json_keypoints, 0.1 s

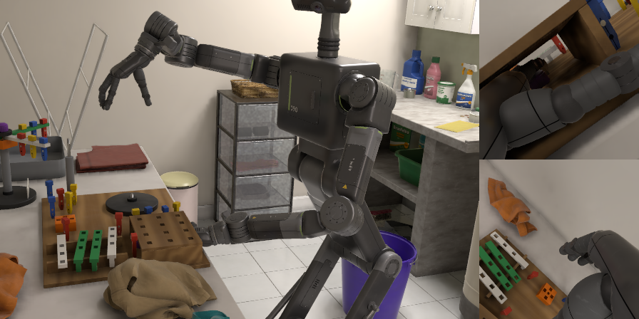R 583 -102 1214, 0 0 -100, 100 0 0, 96, tips 15 -12 123, 21 106 124, 4 106 125, -13 107 122, -28 104 102. L 491 -34 771, 51 -28 -81, -75 31 -58, 96, tips 123 -19 41, 27 -144 97, 4 -153 102, -17 -145 97, -39 -123 85. Base. Camera 1096 1316 1542, -50 -81 -30, -86 51 4
{"right": {"points": [583.0, -102.5, 1333.7, 524.8, -102.3, 1213.8, 640.8, -102.3, 1213.6], "thumb": [14.9, -12.0, 123.1], "index": [21.1, 105.6, 124.2], "middle": [3.9, 106.3, 125.3], "ring": [-12.5, 106.7, 121.6], "little": [-28.2, 104.4, 102.2]}, "left": {"points": [429.6, -0.1, 868.1, 447.5, -15.4, 736.9, 534.7, -51.6, 804.3], "thumb": [123.0, -18.7, 41.4], "index": [26.8, -143.7, 96.9], "middle": [4.4, -152.9, 102.0], "ring": [-17.4, -144.8, 97.2], "little": [-38.6, -123.2, 84.8]}, "base": [0.0, 0.0, 0.000]}

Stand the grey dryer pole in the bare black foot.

{"right": {"points": [583.0, -102.7, 1333.8, 524.8, -102.4, 1213.9, 640.8, -102.4, 1213.7]}, "left": {"points": [433.4, -0.6, 867.9, 451.5, -15.9, 736.7, 538.7, -51.9, 804.3], "thumb": [123.4, -18.4, 41.9], "index": [27.1, -143.8, 96.3], "middle": [4.4, -152.8, 102.0], "ring": [-17.4, -144.9, 97.1], "little": [-38.8, -123.5, 84.6]}, "base": [0.0, 0.1, 0.000]}
